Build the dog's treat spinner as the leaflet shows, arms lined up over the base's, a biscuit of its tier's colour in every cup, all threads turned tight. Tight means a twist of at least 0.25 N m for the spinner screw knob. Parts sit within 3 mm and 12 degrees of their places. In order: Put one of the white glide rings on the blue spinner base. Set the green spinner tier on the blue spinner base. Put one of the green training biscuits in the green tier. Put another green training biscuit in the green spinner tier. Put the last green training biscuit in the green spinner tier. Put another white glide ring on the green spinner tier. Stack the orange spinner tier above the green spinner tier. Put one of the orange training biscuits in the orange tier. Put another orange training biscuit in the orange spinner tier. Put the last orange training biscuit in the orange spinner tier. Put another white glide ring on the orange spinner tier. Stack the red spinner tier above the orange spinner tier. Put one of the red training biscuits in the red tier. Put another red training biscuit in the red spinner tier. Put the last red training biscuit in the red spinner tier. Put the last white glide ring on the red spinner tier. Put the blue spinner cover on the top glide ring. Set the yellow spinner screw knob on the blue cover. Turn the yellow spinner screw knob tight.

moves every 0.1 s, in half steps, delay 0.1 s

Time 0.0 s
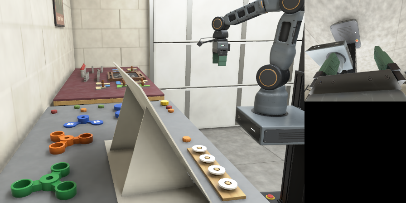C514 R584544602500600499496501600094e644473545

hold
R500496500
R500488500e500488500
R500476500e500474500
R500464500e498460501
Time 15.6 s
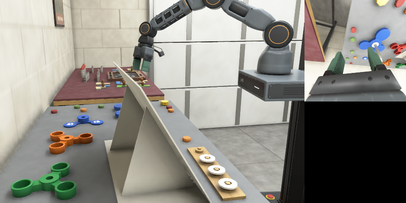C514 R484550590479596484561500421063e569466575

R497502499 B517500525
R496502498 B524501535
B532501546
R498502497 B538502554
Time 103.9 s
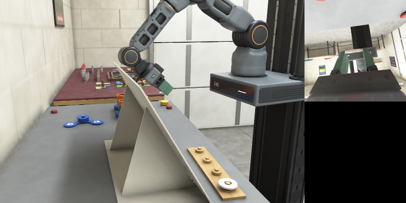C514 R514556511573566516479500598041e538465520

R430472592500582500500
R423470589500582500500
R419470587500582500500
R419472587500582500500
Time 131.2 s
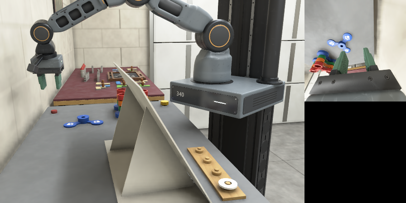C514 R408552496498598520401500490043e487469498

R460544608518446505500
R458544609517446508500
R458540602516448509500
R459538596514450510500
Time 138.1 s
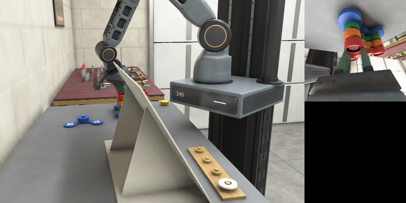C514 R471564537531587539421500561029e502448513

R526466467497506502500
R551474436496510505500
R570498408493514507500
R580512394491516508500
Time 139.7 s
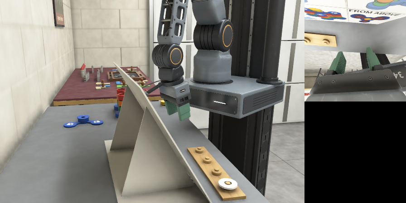C514 R523568460519597512453498588056e530439476

R542514367492518510500
R536514366492518510500
R532514366494518512500
R531514365495518511500
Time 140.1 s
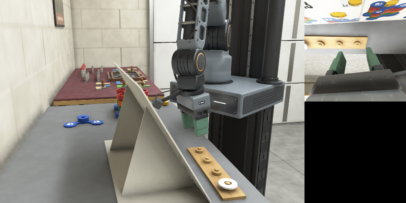C514 R532571433513599506464499593056e538444463

R533514364495518511500
R529516366495516511500
R527516373495516511500
R520522399497514509500
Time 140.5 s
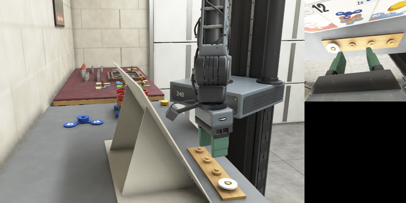C514 R539574406505600502476499597056e545453451

R516526428497510507500
R507520464
R501508487
R499502498498500501500
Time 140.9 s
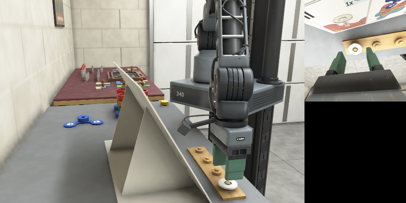C514 R542579391500600501483499599056e548462443

R500500500
hold
hold
R504518502
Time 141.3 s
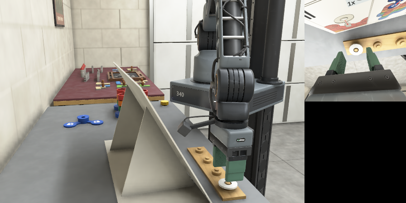C514 R542579391500600500483500599056e548462443

R508536504
R507542503
R503534501
R500520500
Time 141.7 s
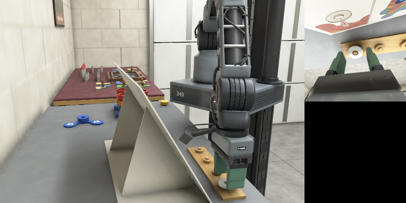C514 R543585391500600501483499599056e549465441

hold
hold
R500500500499500498480
hold
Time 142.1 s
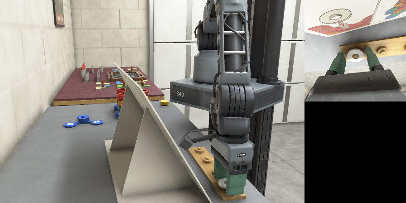C514 R543587391500600500483500599056e548467440

hold
hold
hold
hold
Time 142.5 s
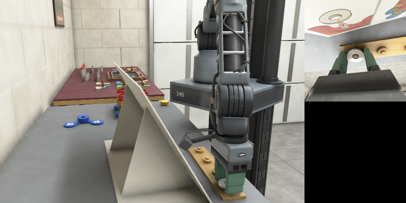C514 R543587391501600500483500599042e548467440

hold
R500500500500500500494
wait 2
R491478516500502500500
R482458537501504497500
R466448567499508496500
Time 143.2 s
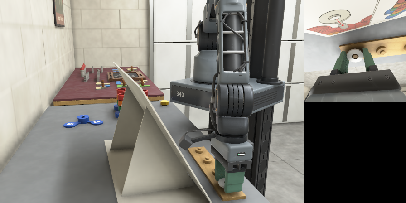C514 R543586392501600500483500599041e548466441

R452452596501512494500
R444452609502514492500
R443452614503512491500
R444454613503512491500
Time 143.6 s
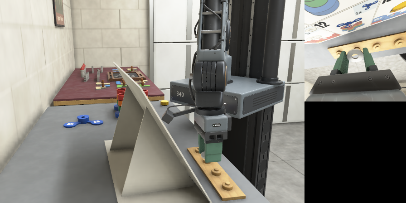C514 R534575409505600499491501600041e542452452

R444454613502512492500
R444454613502512492500
R444454613502512492500
R446458612502512492500
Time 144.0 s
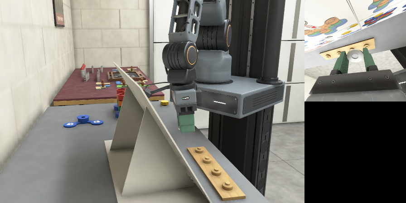C514 R522565433511599499500501600041e535440469

R447460609502512492500
R448462608502512492500
R452466603503510493500
R454470602502510496500
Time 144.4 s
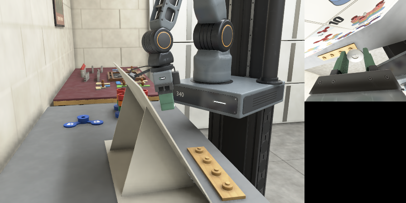C514 R510556458518598497510501600041e533433490

R455472601502510496500
R457476597501510497500
R459478599502512499500
R459482599504512502500
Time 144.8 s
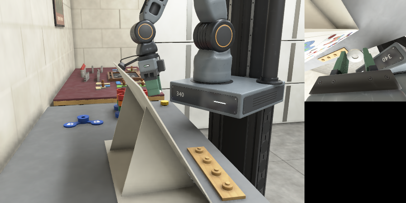C514 R502551476520598495516501599041e534431498

R458486602503512505500
R455490608505514507500
R452492620506518508500
R451496626504520509500
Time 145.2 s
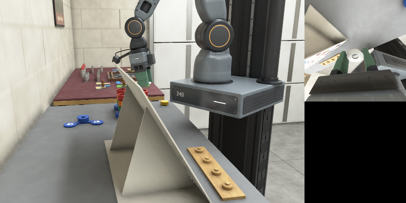C514 R492547500516598494527501596041e534430508

R450500629505520511500
R448504630508520512500
R448508630508520512500
R447514628508520512500
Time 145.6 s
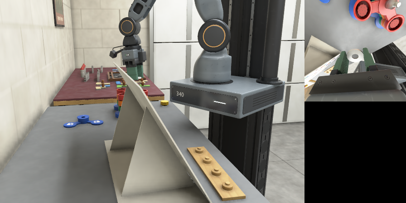C514 R481548526508600495541501591041e528432516

R448520623508518512500
R458522602507516510500
R469520575506512508500
R483512539
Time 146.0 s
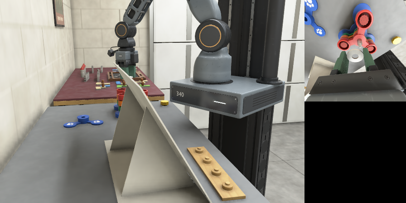C514 R473551546501600498551501586041e522436524

R492506513503502501500
hold
hold
R500500500
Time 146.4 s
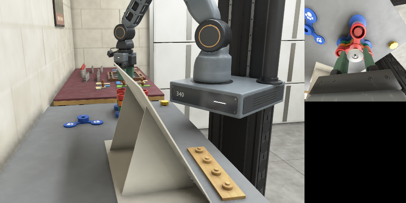C514 R471553551500600500553500585041e520438526

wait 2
R513512491
R524526481
R522534483
R509534492
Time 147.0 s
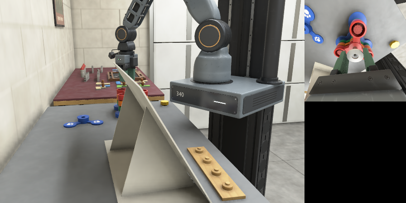C514 R473555550500600500553500585041e520438526

R501532497
R499526498
R500526500
R498528501501500502510
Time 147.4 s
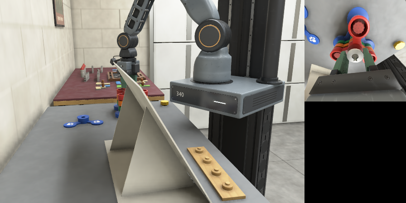C514 R474563548500600500553500585041e515441528

R498518501500500500506
hold
R500500500
hold
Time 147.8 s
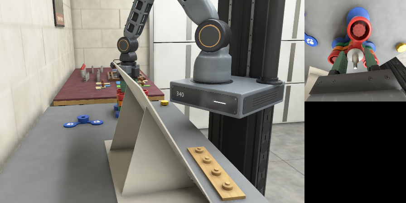C514 R474566548500600500553500585047e514442529

hold
hold
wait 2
R497472499
R491444494500504500514
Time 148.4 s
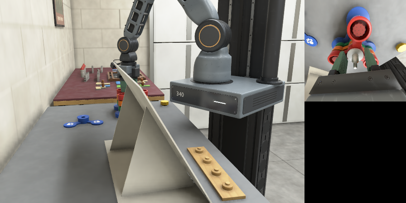C514 R474565548500600500553500585047e514442529

R467428477501516502500
R441436456500528500500
R416464441500538500500
R403496433500544500500
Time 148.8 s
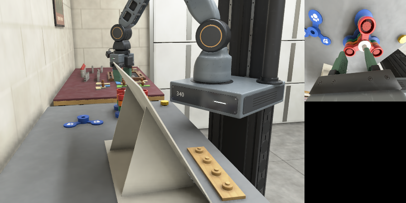C514 R466552542500600500564500577050e519438523

R399522431500548500500
R399534431498548501500
R403544433498546501500
R407552438498542501500
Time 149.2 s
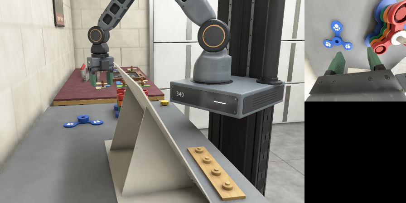C514 R445556528500600500586500551061e507445518

R418570445498538501500
R436584456498530501500
R460582474501518502500
R482564491501508502500
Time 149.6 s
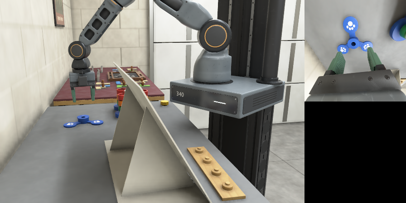C514 R430571517501600500596499528061e492459513

R496538498
hold
hold
hold
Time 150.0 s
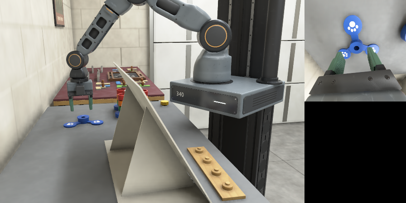C514 R429578516500600501596500526061e488466513

hold
R503526501498500501500
R507552500
R507560500
R502546499
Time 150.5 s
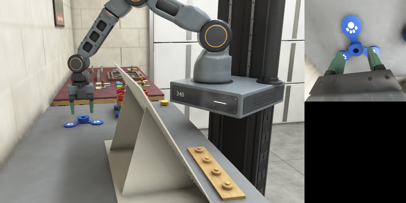C514 R430584516500600500596500526061e486471513

R500526500
hold
hold
R500498500500500500476
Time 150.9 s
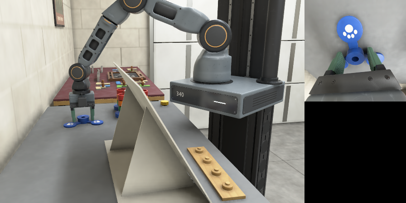C514 R430589516500600500596500526061e484473513

hold
hold
hold
hold
hold
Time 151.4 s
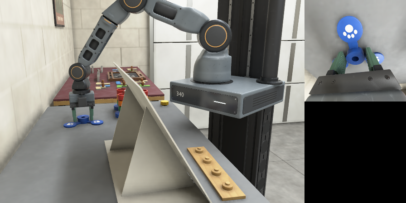C514 R430589516500600500596500526050e484473513

hold
hold
R500500500500500500494
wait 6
R500474500
R503446501
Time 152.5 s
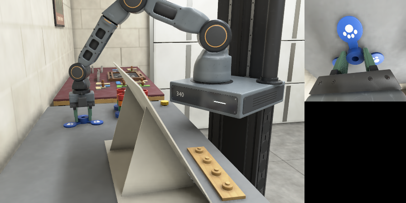C514 R430589516500600500596500526042e484473513

R509414506500498500500
R516396513499496498500
R526388524499492498500
R537392533502490499500
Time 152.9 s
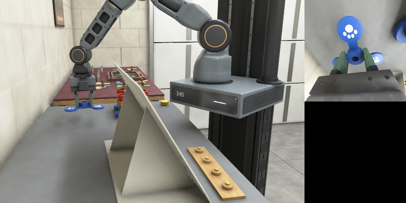C514 R432570518500600499596501528042e491462513

R553408546502486499500
R567422558499480498500
R578442568499476498500
R584456573502476499500
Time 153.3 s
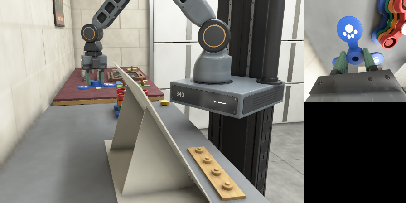C514 R444552529499600499592501540042e505446517

R589468577502474499500
R589476577502474499500
R588488575501474497500
R582502570501476497500
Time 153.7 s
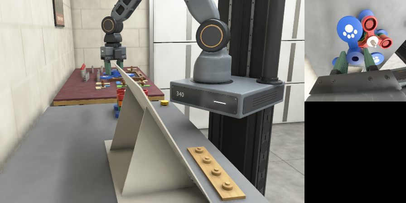C514 R461546544499600500583501556042e518438522

R556524549500482500500
R527538525
R508532509502496499500
hold
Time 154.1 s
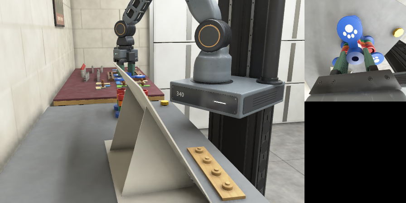C514 R471550553500600499577501564042e522436526

hold
hold
R501500502
hold
hold
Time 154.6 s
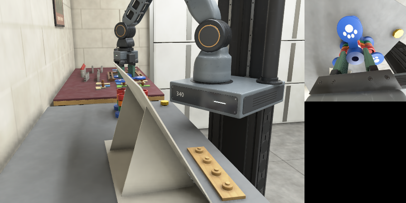C514 R471551553500600500577500564042e521437527

hold
R510508483
R518516470500498500500
R515524473500496500500
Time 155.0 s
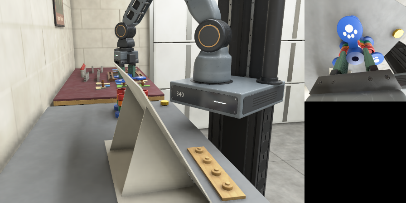C514 R473552551500600500576500564042e522437526

R505528487
R502530496
R500526500
R502526499
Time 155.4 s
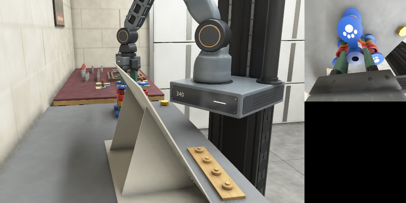C514 R474557549500600500575500566042e519438526

R500530500500500500512
R500520500
hold
hold
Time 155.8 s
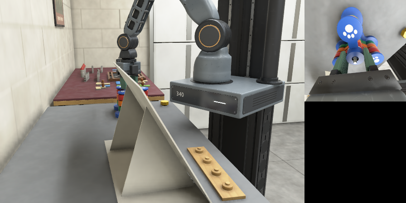C514 R474563548500600500575500566042e516441528

R500500500
hold
hold
hold
R500472500
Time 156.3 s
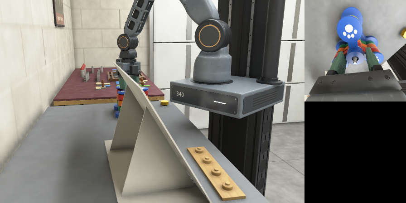C514 R474563548500600500575500566054e516441528

R505444504500498500504
R530430518495486496500
R555440538492472491500
R578474558488460486500
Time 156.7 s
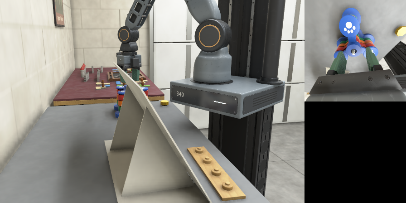C514 R477553550501600499573500568054e523436526

R594514566489454484500
R598540569489452481500
R596550570491452480500
R596558570494452480500
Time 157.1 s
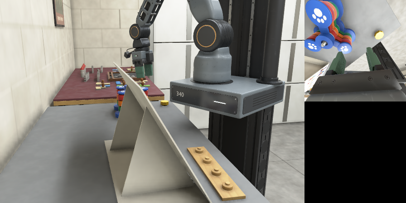C514 R494553563512599493549500587058e528436532

R591564566495454482500
R578578558496460483500
R562590547498468487500
R536584528500480490500
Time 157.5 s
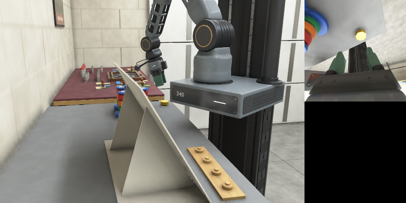C514 R514569577528596495516501599058e524447550

R515566511
R504538502
hold
hold
